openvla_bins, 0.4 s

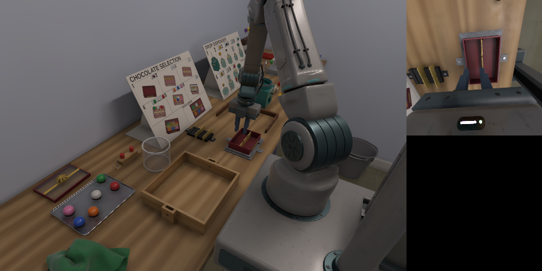R 151 -24 1046, -6 82 56, 86 33 -38, 24. Base. Camera 636, 6 -82 -56

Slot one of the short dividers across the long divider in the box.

68 108 147 128 128 128 55 128 128 128
